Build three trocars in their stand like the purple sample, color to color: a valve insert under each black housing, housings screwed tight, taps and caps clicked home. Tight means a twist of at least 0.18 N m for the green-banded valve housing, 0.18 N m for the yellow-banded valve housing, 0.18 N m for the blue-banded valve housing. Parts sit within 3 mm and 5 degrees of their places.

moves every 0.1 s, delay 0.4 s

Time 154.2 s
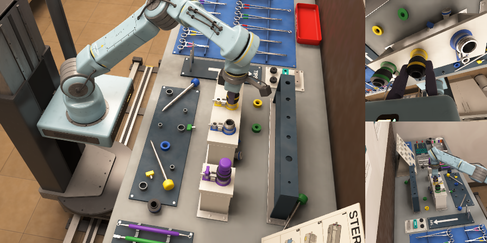C551 R538692424500600500455500411034e488655486

R499502508500557500500
R501502507500547500500
R501502505500535500500
R501502503500519500500
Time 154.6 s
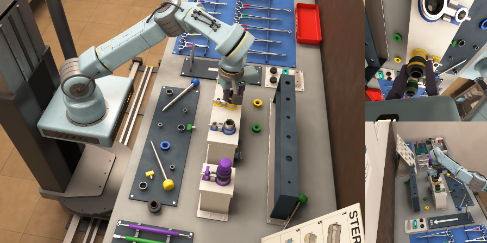C551 R536692427500600500402500478034e494666492

hold
R500502500500501500500
hold
R500500500
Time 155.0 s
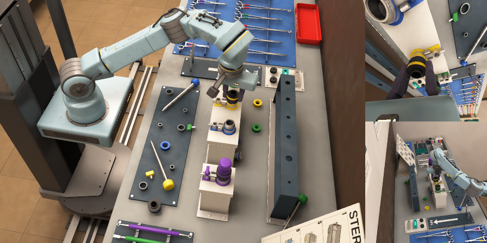C551 R536692429500600500407500537034e499674494

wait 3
R500500500500500500510
R500500500500500500509
hold
hold
